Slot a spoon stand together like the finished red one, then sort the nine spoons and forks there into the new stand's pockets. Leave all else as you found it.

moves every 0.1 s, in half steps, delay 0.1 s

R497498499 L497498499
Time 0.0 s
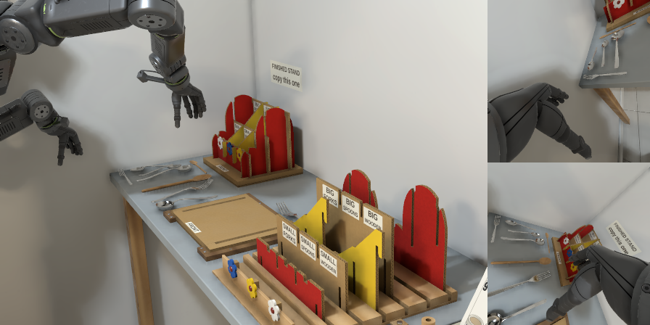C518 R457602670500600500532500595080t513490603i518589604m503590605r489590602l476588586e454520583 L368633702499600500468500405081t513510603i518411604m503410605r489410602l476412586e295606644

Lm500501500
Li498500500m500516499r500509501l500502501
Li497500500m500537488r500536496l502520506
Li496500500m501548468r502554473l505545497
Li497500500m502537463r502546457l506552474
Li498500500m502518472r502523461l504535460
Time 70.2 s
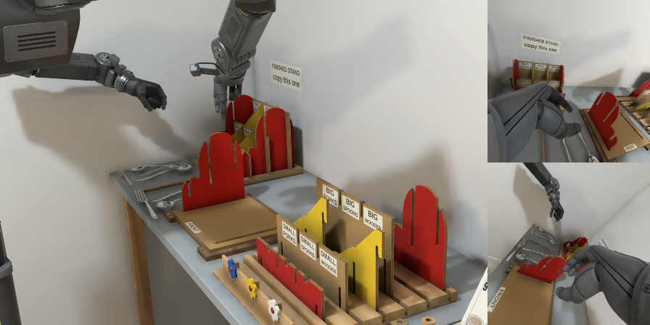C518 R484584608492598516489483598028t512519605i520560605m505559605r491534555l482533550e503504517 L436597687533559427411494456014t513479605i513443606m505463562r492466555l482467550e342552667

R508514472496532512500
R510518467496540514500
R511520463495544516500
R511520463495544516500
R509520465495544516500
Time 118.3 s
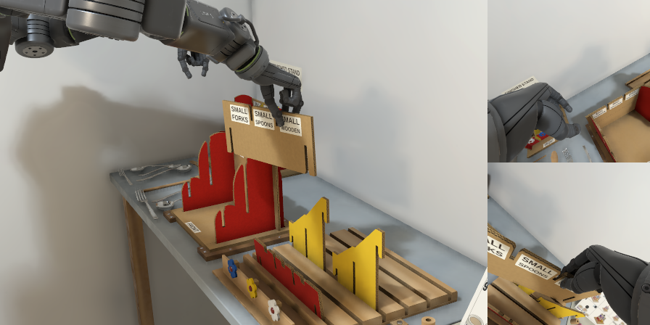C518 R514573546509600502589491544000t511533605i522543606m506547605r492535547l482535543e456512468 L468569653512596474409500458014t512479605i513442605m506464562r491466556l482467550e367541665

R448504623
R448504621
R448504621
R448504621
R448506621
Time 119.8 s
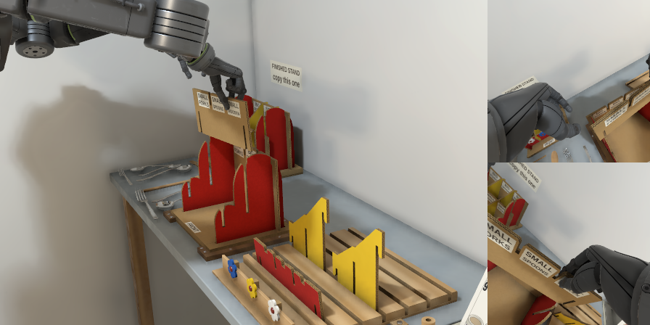C518 R489579607509600503590490544000t513532605i522544606m503545605r491536547l482535543e472526520 L468569654512596474409500458014t512479605i513442605m506464562r491466556l482467550e367541665

hold
hold
Ri493482491m496486492
hold
hold
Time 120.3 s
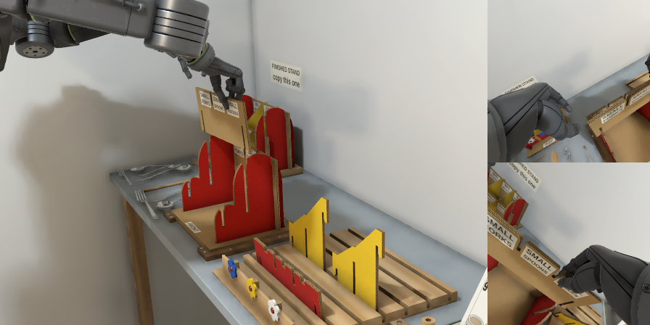C518 R489579607509600503589490544000t515532605i521545606m507545605r491536547l482535543e472526520 L468569654512596474409500458014t512479605i513442605m506464562r491466556l482467550e367541665

Rm498488493
hold
R501500497t505534481i495479491m499490495
hold
Ri495479490m501492496
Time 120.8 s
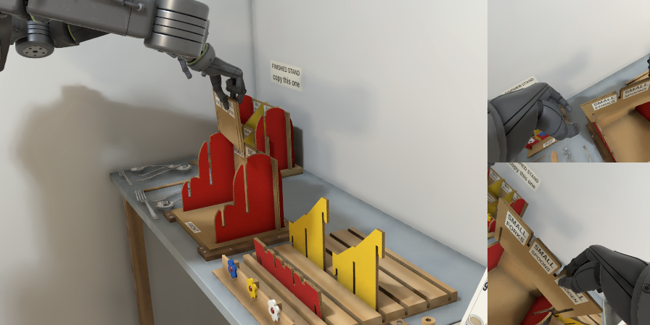C518 R489579607509600503590490544000t515533605i520547607m503544604r491536547l482535543e472526520 L468569654512596474409500458014t512479605i513442605m506464562r491466556l482467550e367541665

R497498497
hold
hold
R499498498501494502500t504534481m501490494
R499498498500488506500
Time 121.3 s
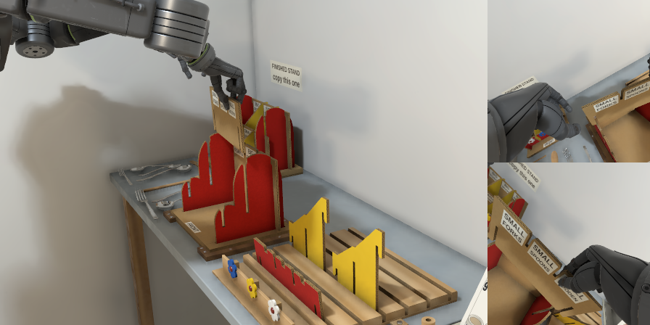C518 R489579606509600503589490544000t515533605i520547607m504544605r491536547l482535543e472526519 L468569654512596474409500458014t512479605i513442605m506464562r491466556l482467550e367541665

R499498496501482510500
R499498496503480509500
R499498496503482509500
R499498498503484508500
R499498498502490506500
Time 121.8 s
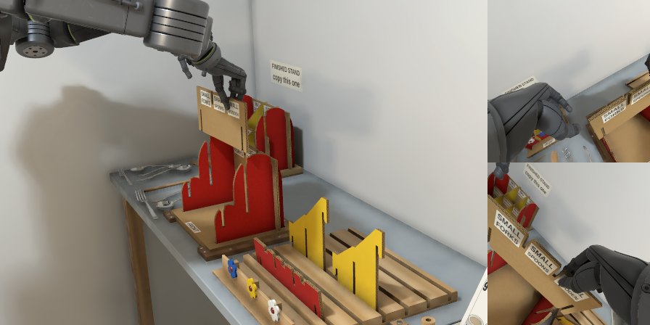C518 R489579606503600504584495554000t515533605i520546607m507545605r491536547l482535543e472525516 L468569654512596474409500458014t512479605i513442605m506464562r491466556l482467550e367541665

hold
hold
Rt503533482i495480491m498488494
hold
hold
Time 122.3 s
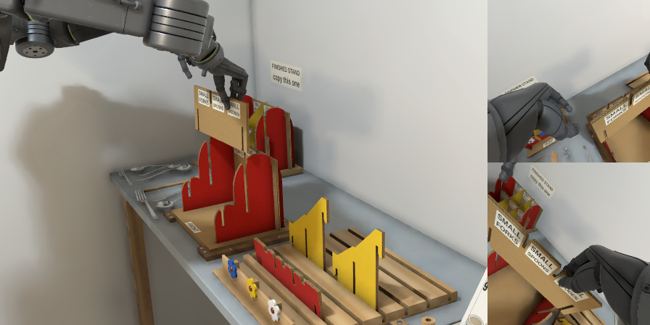C518 R489579606500600505582497558000t515533605i520546607m507545605r491536547l482535543e472525514 L468569654512596474409500458014t512479605i513442605m506464562r491466556l482467550e367541665

hold
R496498499501504497500
R496498499500510494500
R496500499502514493500
R496500499502514493500
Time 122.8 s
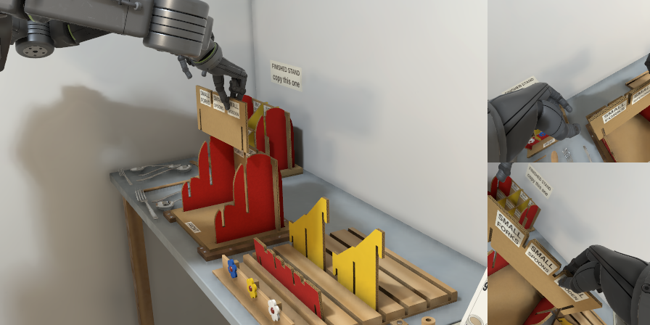C518 R489579606503600505584495555000t515533605i520546607m507545605r491536547l482535543e472525515 L468569654512596474409500458014t512479605i513442605m506464562r491466556l482467550e367541665

R496500499501510496500
R497498499
hold
hold
R497498499t502533481i495481491m497488493
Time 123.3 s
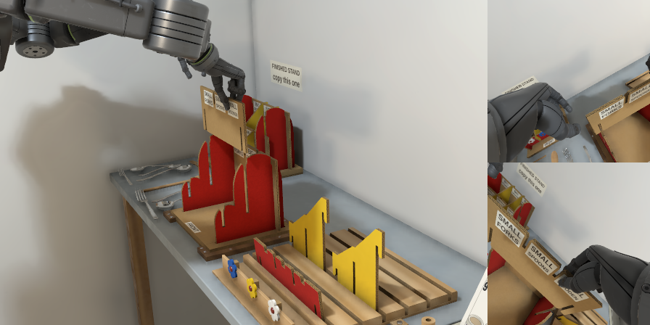C518 R489579606505600506586493550000t515533605i520546607m507545605r491536547l482535543e472526516 L468569654512596474409500458014t512479605i513442605m506464562r491466556l482467550e367541665

hold
hold
Ri494484493m502490495
hold
Ri494486494
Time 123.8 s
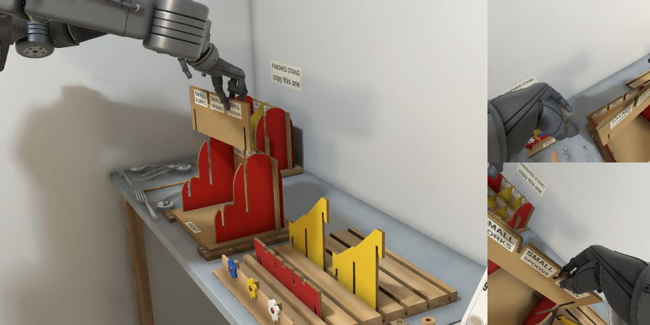C518 R489579606505600506586493550000t511532605i523543606m502546605r491536547l482535543e472526516 L468569654512596474409500458014t512479605i513442605m506464562r491466556l482467550e367541665

Ri493489495m502488494
Rt507534482i493488495m502486493
R497498499500506500500
R498498501500510500500i494485493m499484491
R496500501498514501500t507531483m495481489e501498521
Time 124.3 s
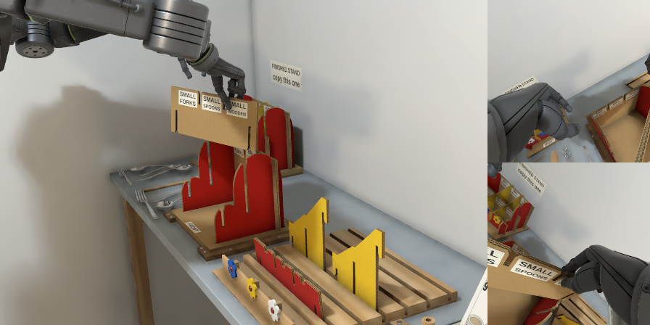C518 R489579606505600506587493549000t511535604i523543606m509549606r491536547l482535543e472526516 L468569654512596474409500458014t512479605i513442605m506464562r491466556l482467550e367541665

R499500503497516499500
R499498503497516499500
R496498501497514499500e502492518
Rt510532483i495484493m499482490
R497498499
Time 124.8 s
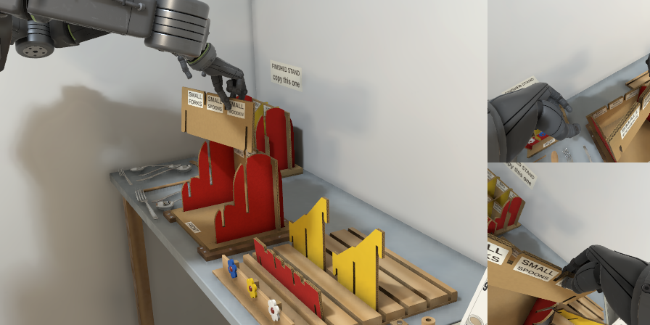C518 R489580607506600503592493538000t509535604i520544606m505549606r491536547l482535543e472526520 L468569654512596474409500458014t512479605i513442605m506464562r491466556l482467550e367541665

hold
hold
Rt509533482m500484492
hold
hold
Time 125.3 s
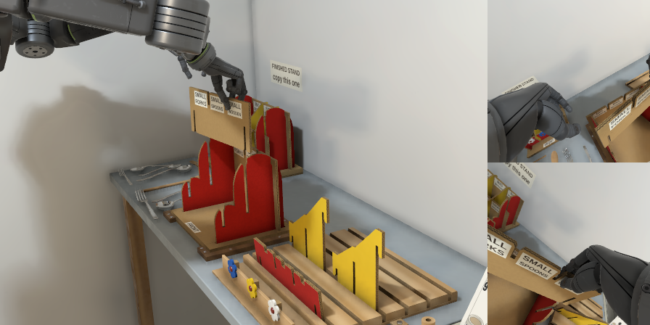C518 R489580607506600503592493538000t512534605i523544606m506548606r491536547l482535543e472525521 L468569654512596474409500458014t512479605i513442605m506464562r491466556l482467550e367541665

R497498499502506499500m496482489e501496508 L503510489
R497498499503512497500e502492512 L508522478
R497498499503518497500 L509530472
R497498499503518497500t509533481m498483490e500494519 L511532471
R495498497501518497500e503480522 L510528473
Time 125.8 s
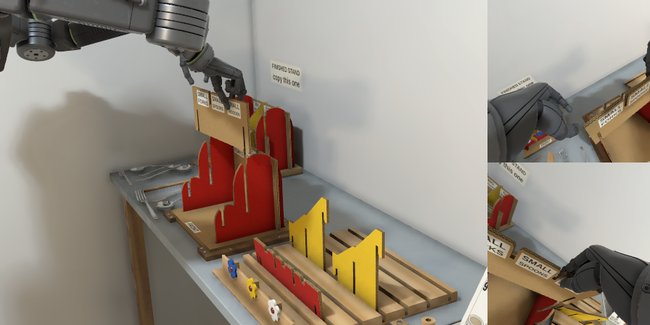C518 R489580607508600504595491531000t512533605i523544606m506547606r491536547l482535543e472524522 L469573650512596474409500458014t512479605i513442605m506464562r491466556l482467550e368543664

R495498497501516496500e505466528 L509524476500502500500
R497498497t510533481i493483492m500485492 L503516484
hold
hold
Ri495481491m498484491 Lt500497500i500503500
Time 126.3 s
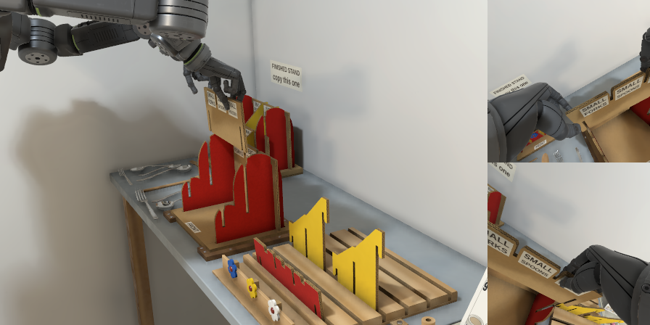C518 R489579606510599504597489522000t512534605i520545606m506547605r491536547l482535543e473520526 L471577647512596473409500459014t512479605i513442605m506464562r491466556l482467550e370545661

Lt500494500i500506500
hold
Lt500495500i500506500
Lt500495500i501506500
Ri494483492 Lt500495500i501506500
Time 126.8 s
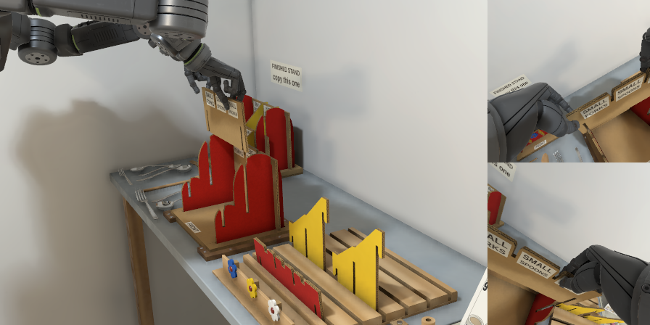C518 R489579606510599504597489523000t513533605i521545606m506547605r491536547l482535543e473520526 L471577647512596473409500459005t512473605i513448606m506464562r491466556l482467550e370545661

Lt500495500i501507500
Lt500495500i501507499
Lt500495500i500504499
Lt501493498i501509497
Lt502481492i503519492m500500498r500500498l501500498
